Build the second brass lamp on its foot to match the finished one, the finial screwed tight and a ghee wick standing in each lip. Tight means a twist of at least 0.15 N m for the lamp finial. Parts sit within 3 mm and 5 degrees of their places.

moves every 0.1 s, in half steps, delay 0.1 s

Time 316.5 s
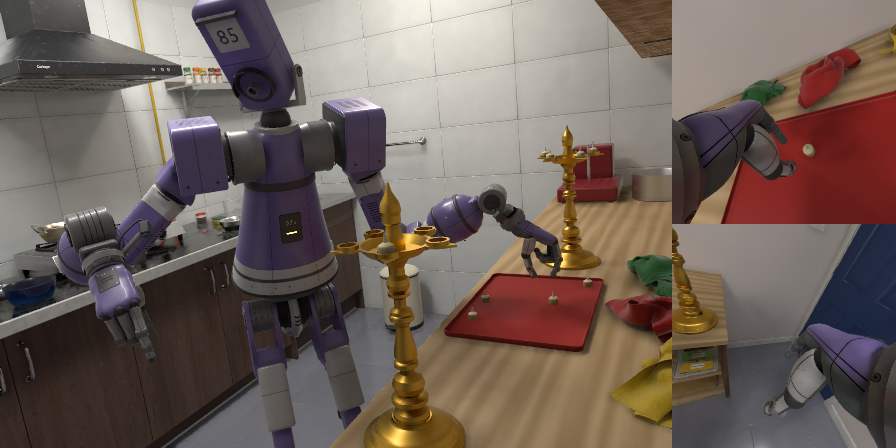C511 R413579447524597509533500405052t515501625i515593626m506543574r490540566e362566525 L616608561500600493401501516017t515476624i515430625m506457575r490460567e527586596

L504508490
L509514480
L513524470
L513534466
L509542474
L504544488t500497500i500501500
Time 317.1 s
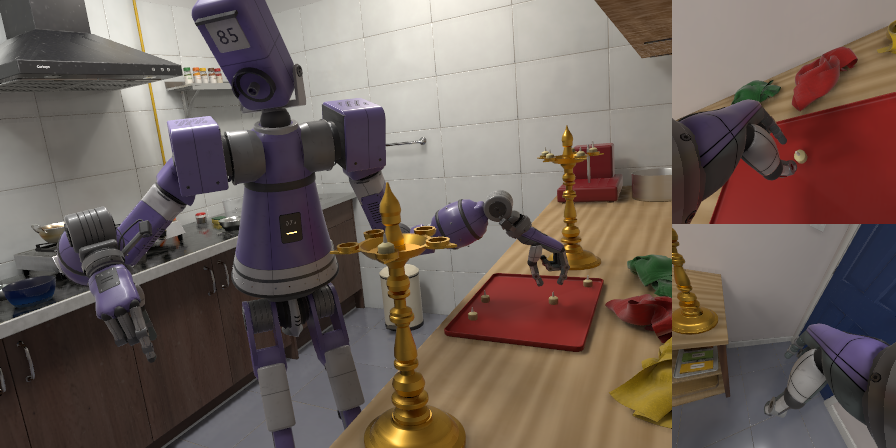C511 R413579447524597509533500405052t515501625i515593626m506543574r490540566e362566525 L618613556500600493401501516017t515476624i515430625m506457575r490460567e528587592

L500540496t500495500i500503500
L500530500
L498518502t500496500i500504500
Lt500497500i500504500
Lt500497500
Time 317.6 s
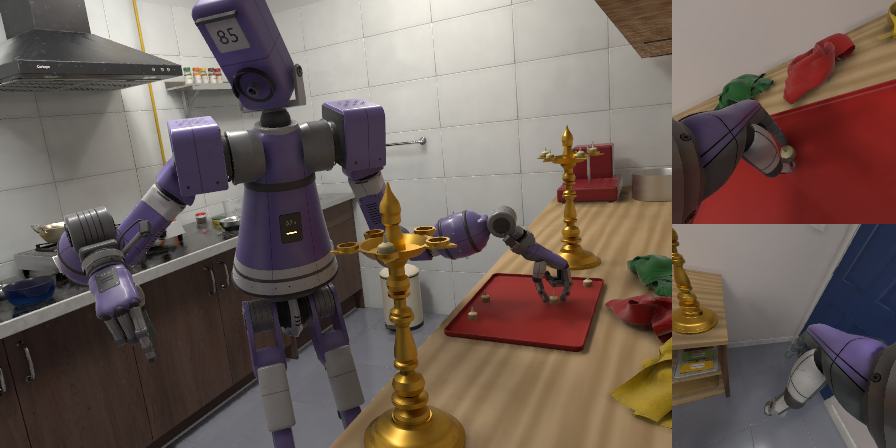C511 R413579447524597509533500405052t515501625i515593626m506543574r490540566e362566525 L618622554500600493401501516011t515471624i516433625m506457575r490460567e526588590

Lt500497500i500504500
Lt500499500i500504500
Lt500497499i500504499m500500499r500500499
Lt501491497i501508497m500500497r500500497
Lt501486496i502512496
Lm500500497r500500497
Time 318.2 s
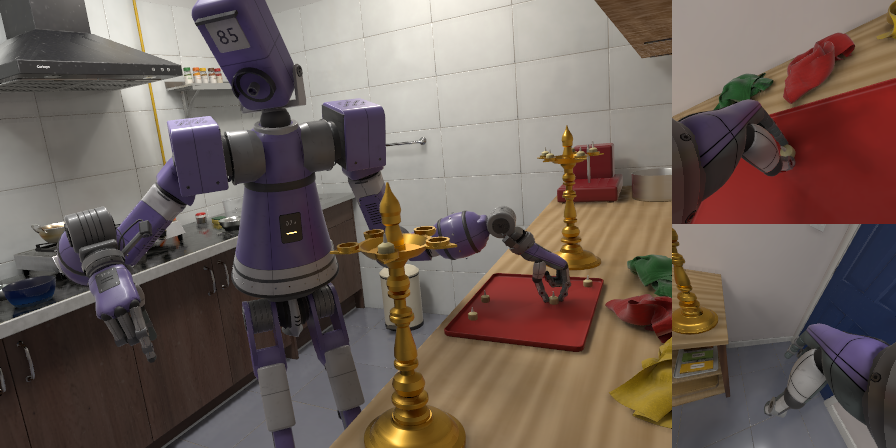C511 R413579447524597509533500405052t515501625i515593626m506543574r490540566e362566525 L618621554500600493401501516007t515468624i516437625m506457573r490460565e526588590

Lt501487496i502512496m500500497r500500497
Lm500500497r500500497
Lm500500497r500500497
Lm500500497r500500497
hold
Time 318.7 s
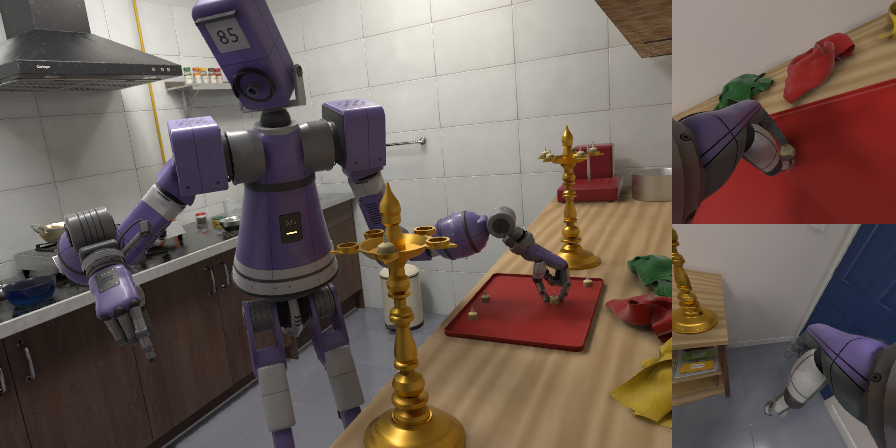C511 R413579447524597509533500405052t515501625i515593626m506543574r490540566e362566525 L618621554500600493401501516006t515468624i516437625m506456568r490460560e526588590

Lm500500497r500499497
hold
L500498500m500500497
L502484500m500499498r500499499
L500468498
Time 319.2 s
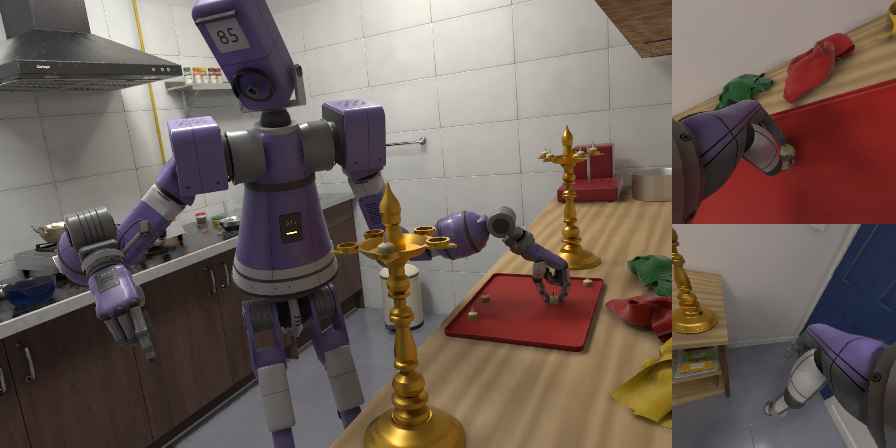C511 R413579447524597509533500405052t515501625i515593626m506543574r490540566e362566525 L618620554500600493401501516006t515468624i516437625m506456564r490458557e527588591

L492450496500504500500
L484442492500510500500
L474448485500522500500
L467462481500532500500
L461468479500538500500
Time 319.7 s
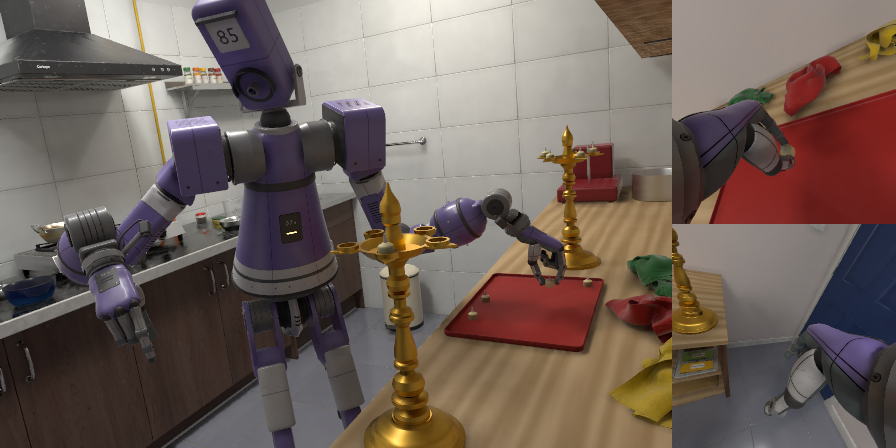C511 R413579447524597509533500405052t515501625i515593626m506543574r490540566e362566525 L614609552500600493404502527007t515467624i516437625m506456564r490458556e528586593

L457466477500540500500
L457466475500538502500
L457464475500540502500
L457466475498538502500
L457464475498538502500
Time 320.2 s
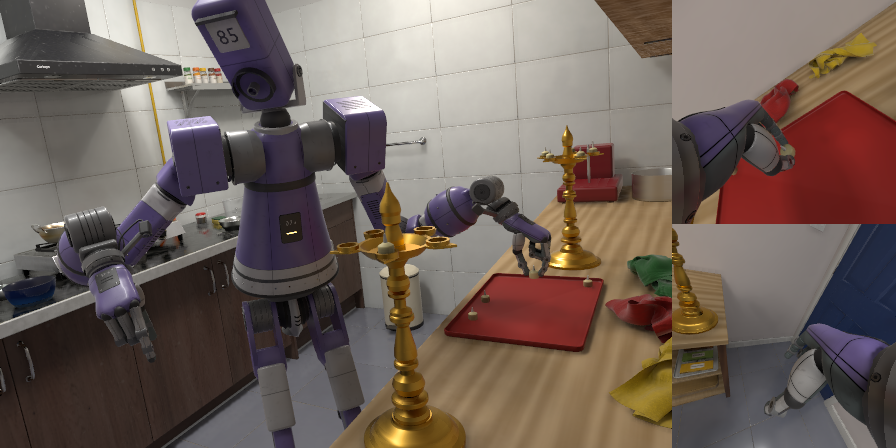C511 R413579447524597509533500405052t515501625i515593626m506543574r490540566e362566525 L603600546498600494419502558007t515467624i516437625m506456564r490458556e529583601

L455464475500538502500
L455464475500540500500
L457466475498540500500
L457466477500538502500e522490505
L459466475500538502500
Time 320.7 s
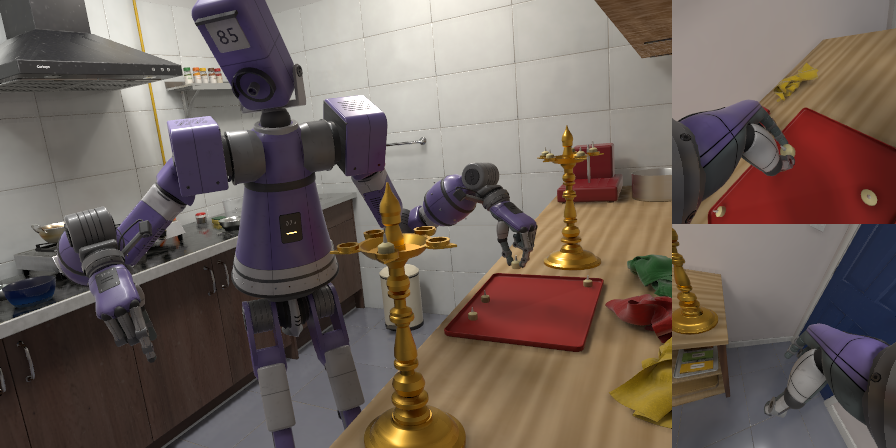C511 R413579447524597508533500405052t515501625i515593626m506543574r490540566e362566525 L590590539495600495447502585007t515467624i516437625m506456564r490458556e535579606

L459464473500538502500
L457464473500538502500
L457464473498538500500
L457464473498538500500
L457464471500538502500
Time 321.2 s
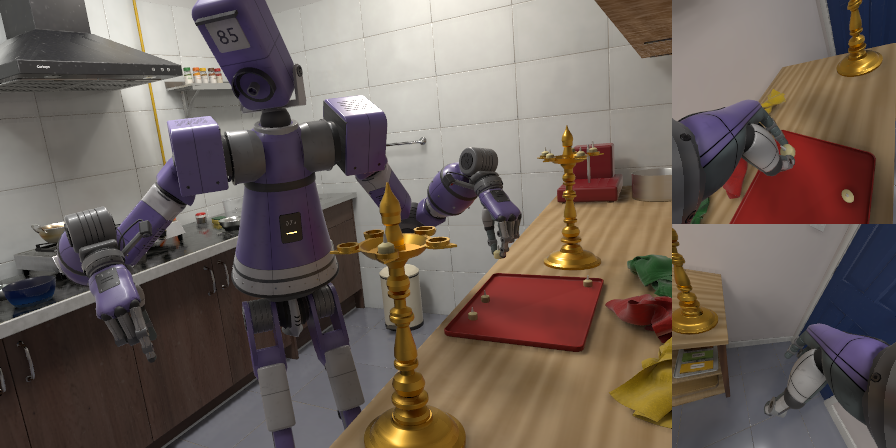C511 R413579447524597509533500405052t515501625i515593626m506543574r490540566e362566525 L578580531494600497479502598007t515467624i516437625m506456564r490458556e543576605

L457464471500538502500
L459464469500538500500e548472489
L457464469500538500500e556460496
L455462467500540502500e558460488
L455462467500540502500
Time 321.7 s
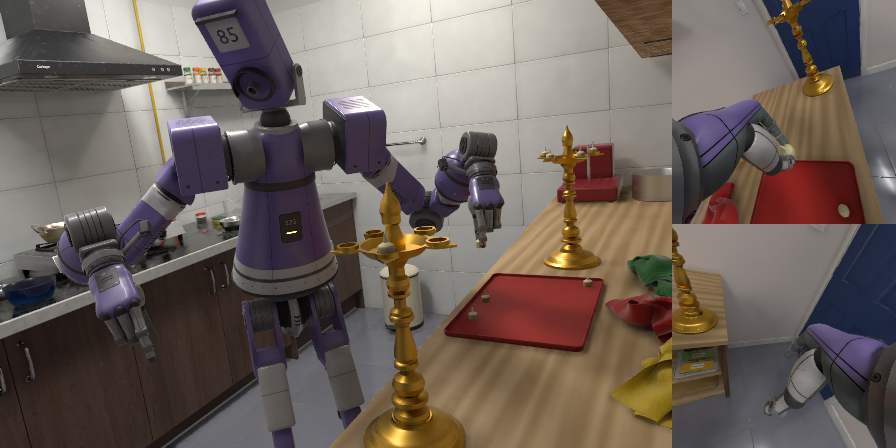C511 R413579447524597509533500405052t515501625i515593626m506543574r490540566e362566525 L568572524494600499510501599007t515467624i516437625m506456564r490458556e554570603

L455458463498536502500
L445452452498526502500
L436442442500514502500
L432438438500510500500e566440434
L432436434498508500500e560438420
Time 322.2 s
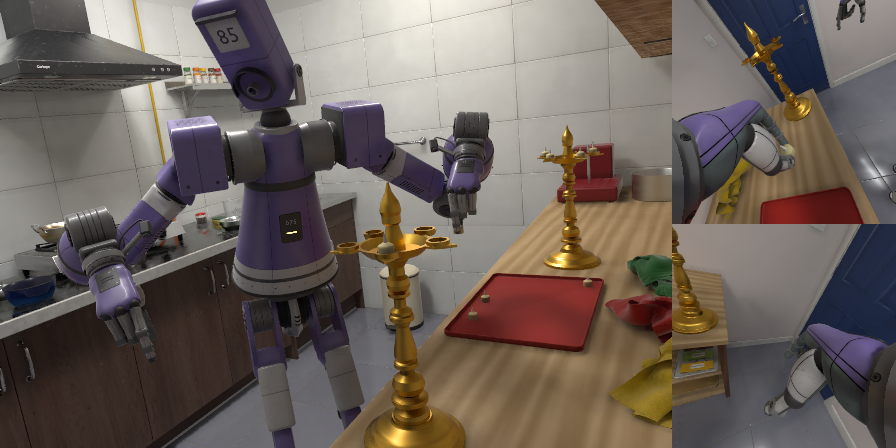C511 R413579447524597509533500405052t515501625i515593626m506543574r490540566e362566525 L554559512493600501534501594007t515467624i516437625m506456564r490458556e569559593

L434438434498508502500e551438416
L440442438498506502500e539442409
L444444436498506502500e521458397
L442444434498508502500e508470384
L440440432498508502500
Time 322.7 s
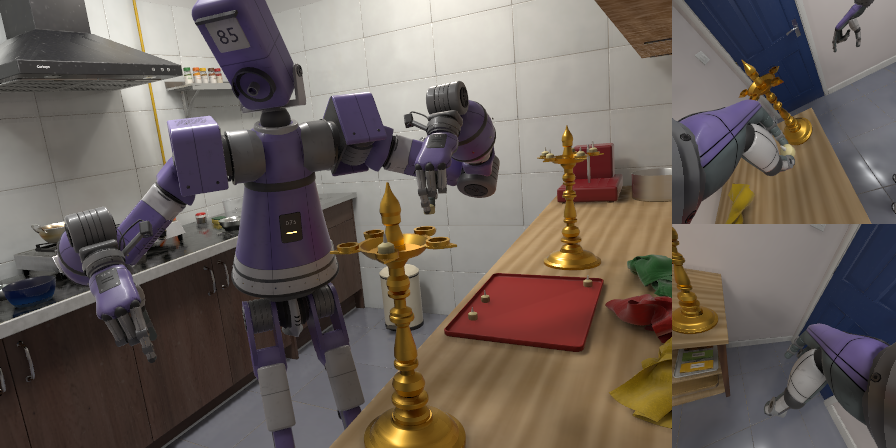C511 R413579447524597508533500405052t515501625i515593626m506543574r490540566e362566525 L536542495493600502541501591007t515467624i516437625m506456564r490458556e582541563

L438440428498508502500
L436440426498508502500
L436442428498508500500e467454391
L436448422498510500500e465446403
L436458418498512500500
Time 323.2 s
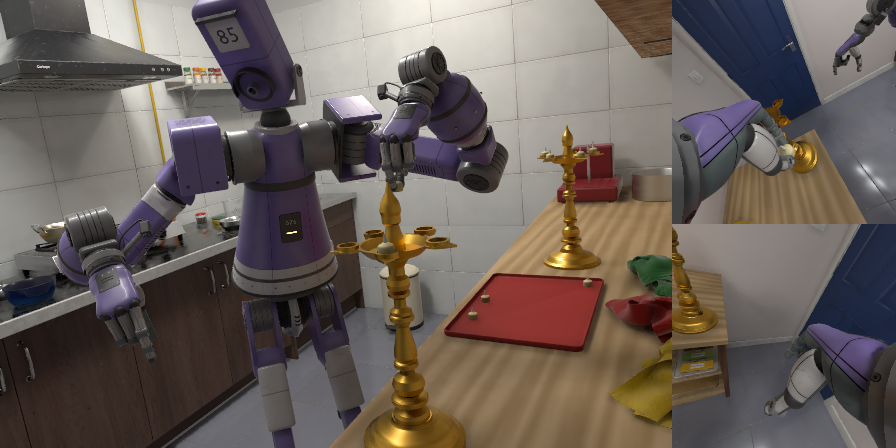C511 R413579447524597509533500405052t515501625i515593626m506543574r490540566e362566525 L521528478493600502548501588007t515467624i516437625m506456564r490458556e576534536

L439474412498502500500
L441488406498486500500
L447506404498474502500
L453522405496466502500
L459536407496462500500
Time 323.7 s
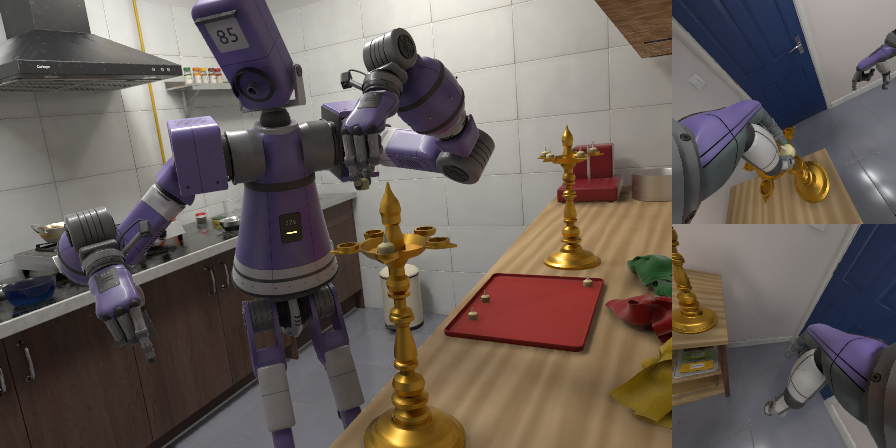C511 R413579447524597509533500405052t515501625i515593626m506543574r490540566e362566525 L506525454493600502540501592007t515468624i516437625m506456564r490458556e562525515

L467546415498462500500
L478542435498470500500
L487534456498478500500
L495522476496488500500
L498514488498494502500t502488496m500499499r500499499
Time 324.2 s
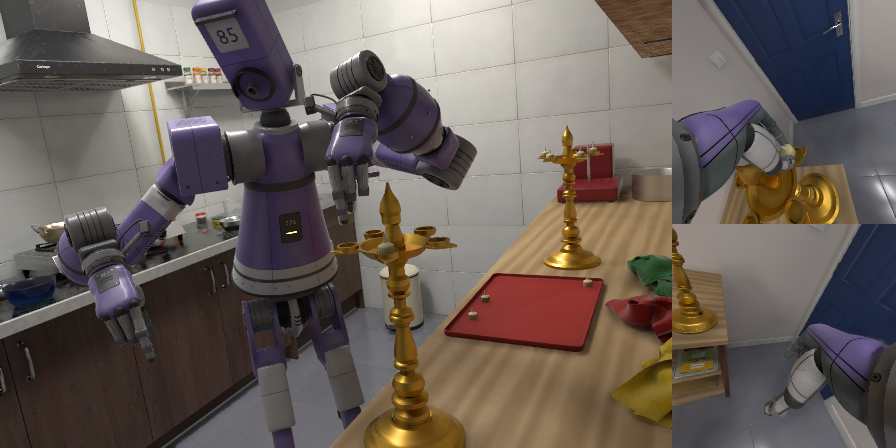C511 R413579447524597509533500405052t515501625i515593626m506543574r490540566e362566525 L499534437493600500515501599007t515468624i516437625m506456564r490458556e550526506

L500506496
hold
hold
L500500500
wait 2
L500510498
L500520498
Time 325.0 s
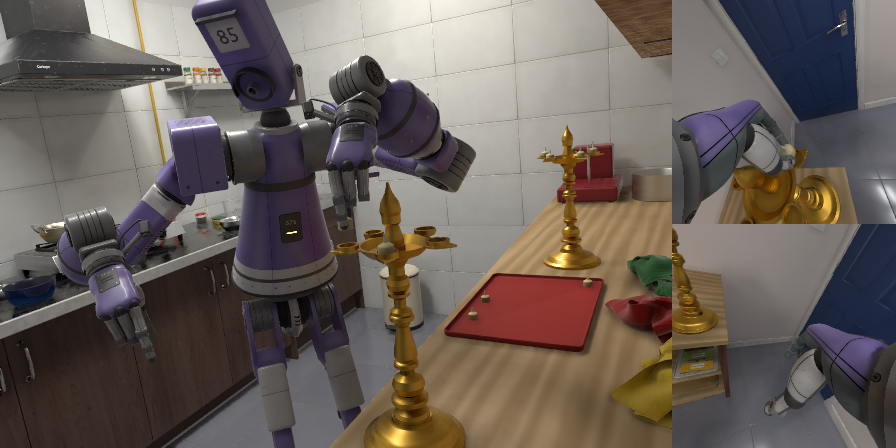C511 R413579447524597509533500405052t515501625i515593626m506543574r490540566e362566525 L498535436492600499513502599007t516468624i516437625m506455563r490457555e550527506

L500524498
L500520500
L500520500
L500518500t501491498i501509498
L500510500t500497499i500503499
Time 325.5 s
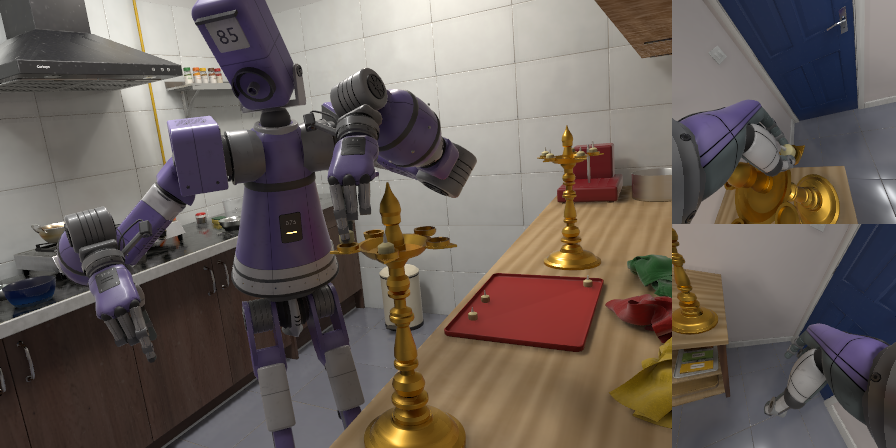C511 R413579447524597509533500405052t515501625i515593626m506543574r490540566e362566525 L498541435492600499513502599007t516468624i516437625m506455563r490457555e550531507

Lt500501500i500499500
Lt500501500i500499500
Lt500502500i500498500
Lt500502500i500498500
Lt500503500i500498500
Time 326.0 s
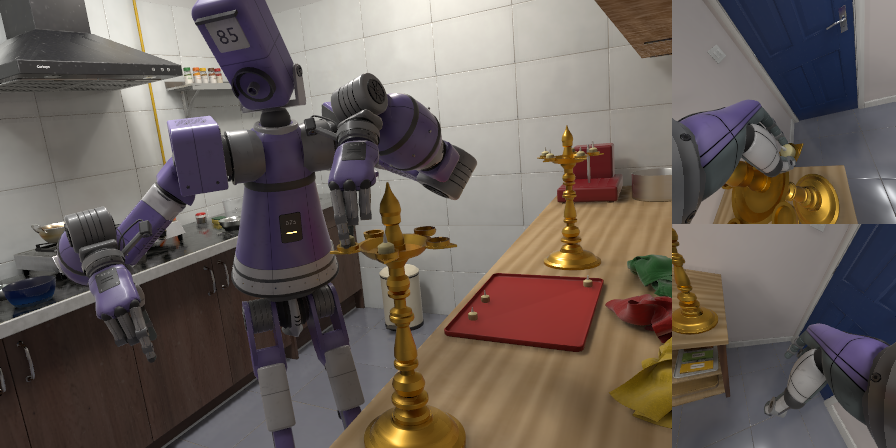C511 R413579447524597509533500405052t515501625i515593626m506543574r490540566e362566525 L498542435492600499514502599011t516470624i516434625m506455563r490457555e550531507

Lt500504500i500498500m500501503r500501503
Lm500501506r500502506
Lt500503500r500503507
Li500499500m500500506r500502506
Li499499500m500499504r500501505
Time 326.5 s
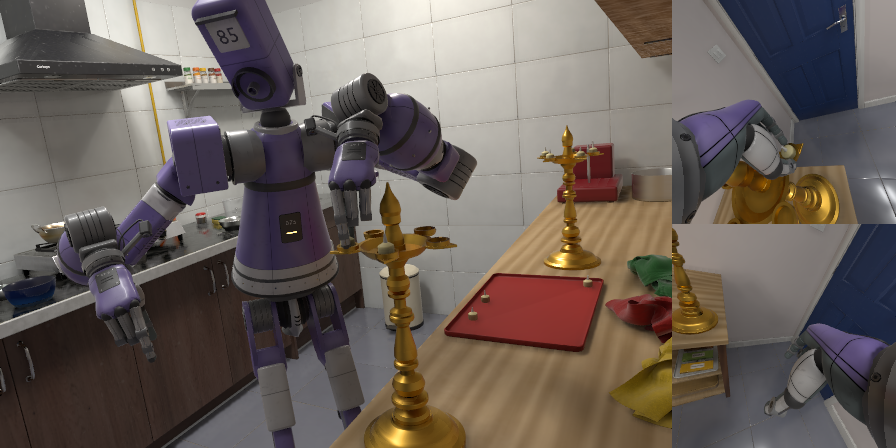C511 R413579447524597509533500405052t515501625i515593626m506543574r490540566e362566525 L498542435492600499513502599016t515474624i516432625m506456568r490460562e550531507

Lm500500502
Lm500500502
hold
L500498500m500500502
L500482500m500500502
L500466502
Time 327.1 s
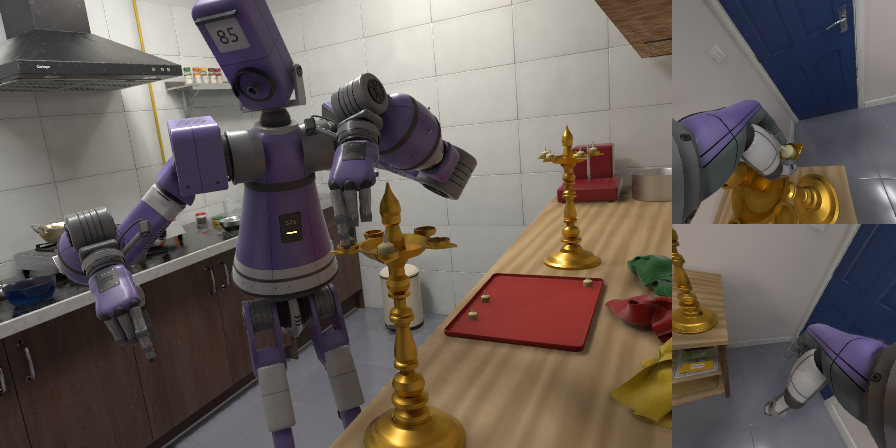C511 R413579447524597509533500405052t515501625i515593626m506543574r490540566e362566525 L498541435492600499513502599017t515475624i515431625m506456572r490460566e550531507

L499450520500500506500
L497444544504504516500m500501501
L496442578505506530500
L495448604509510540500e545520539
L502454620511512546500
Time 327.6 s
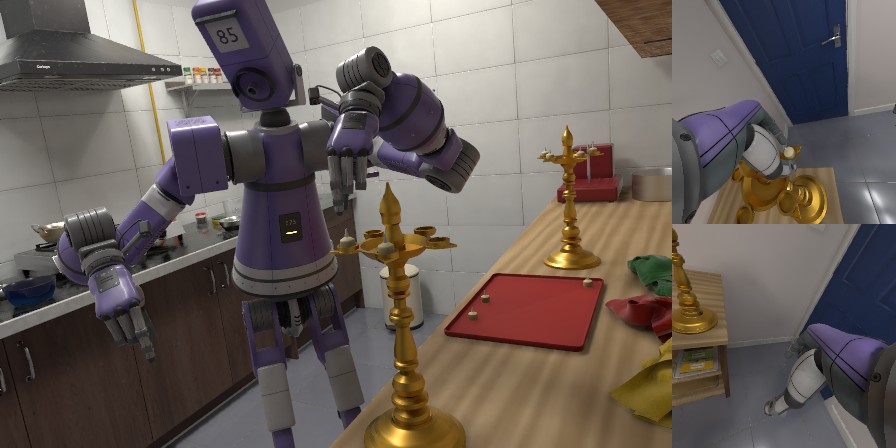C511 R413579447524597509533500405052t515501625i515593626m506543574r490540566e362566525 L497528447477597502516502599016t515475624i515431625m507457574r490460566e556530511

L512458624511510548500t500501500
L536478617509504542500
L563496608509496532500
L587518591508480514500
L604534571506468500500
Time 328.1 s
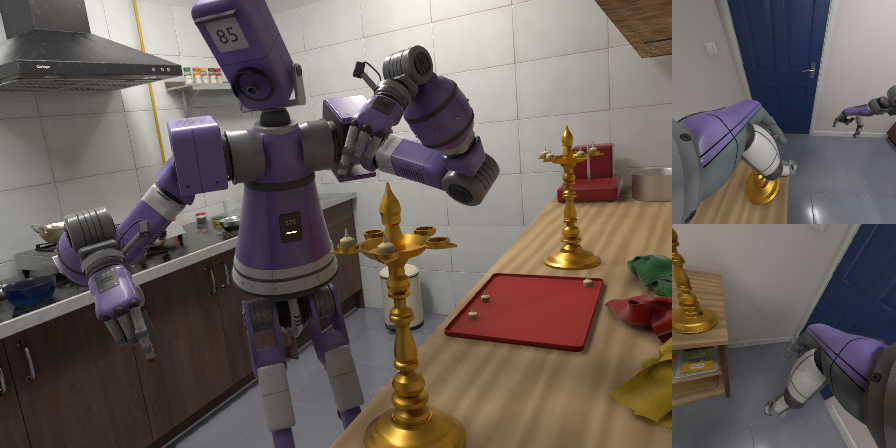C511 R413579447524597509533500405052t515501625i515593626m506543574r490540566e362566525 L503521475447585508519502598017t515476624i515431625m507457574r490460566e568539527

L612546557504464494500e552522630
L617550550504466492500e538520635
L621554548504466492500e526516641
L617550548504468492500e510512632
L615554548504470492500e494524616
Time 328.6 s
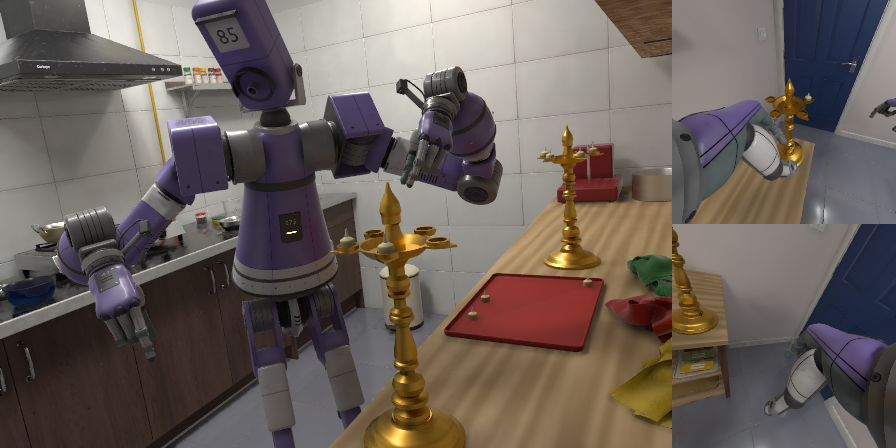C511 R413579447524597508533500405052t515501625i515593626m506543574r490540566e362566525 L535533490450586493485500599017t515476624i515431625m507457574r490460566e580546568

L617552548504468492500e479538593
L617554548504466490500e466548573
L615552550504466490500e460550561
L614556556504464490500
L610560559504464490500
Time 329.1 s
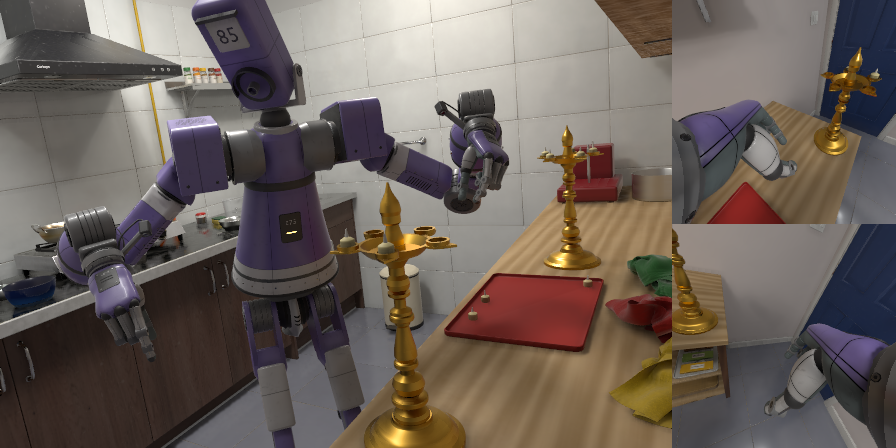C511 R413579447524597508533500405052t515501625i515593626m506543574r490540566e362566525 L565546503459589481457499590017t515476624i515431625m507457574r490460566e571558588

L606558563504462490500
L604560565504462490500
L602564569506460490500
L600566573508458492500
L594564575510458494500
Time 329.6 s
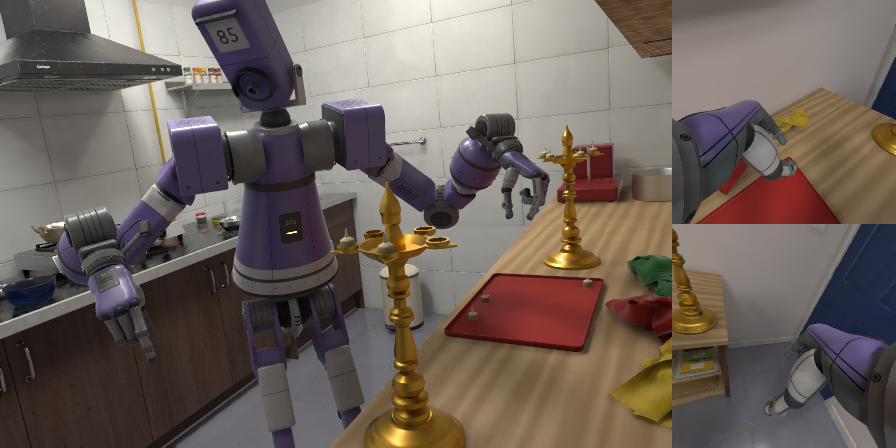C511 R413579447524597509533500405052t515501625i515593626m506543574r490540566e362566525 L593562519474593473429501571017t515476624i515431625m507457574r490460566e559567599

L590566579512458494500
L588568583514456494500
L583568585514456496500
L579568588516454496500
L575570590516454494500
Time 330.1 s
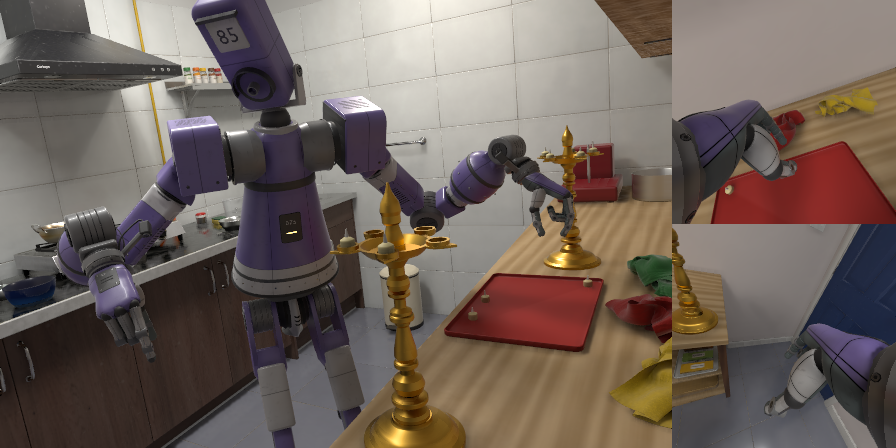C511 R413579447524597508533500405052t515501625i515593626m506543574r490540566e362566525 L616578540487596475408498539017t515476624i515431625m507457574r490460566e552570605

L571572594516452494500
L567572596516452496500
L563570598516454496500
L561572598516454496500
L553566590514456494500
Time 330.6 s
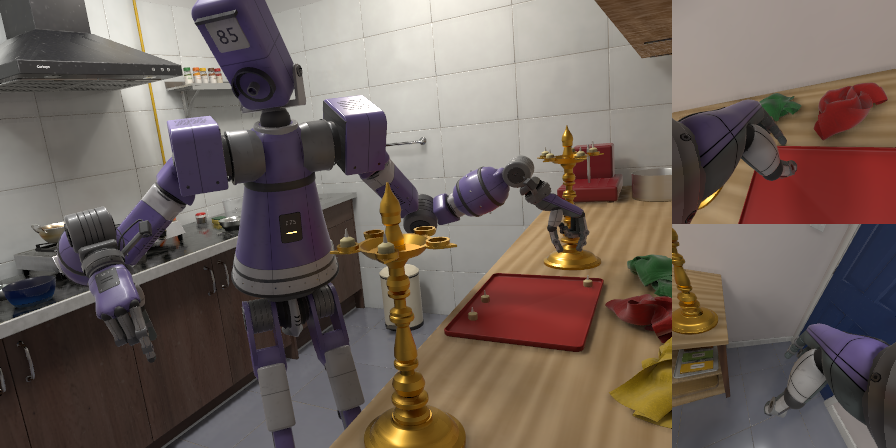C511 R413579447524597508533500405052t515501625i515593626m506543574r490540566e362566525 L635596565498599485400498498017t515476624i515431625m507457574r490460566e549572606

L546556579512462494500
L532542557510472496500
L521528537508482498500
L511516518504490498500
L506508508
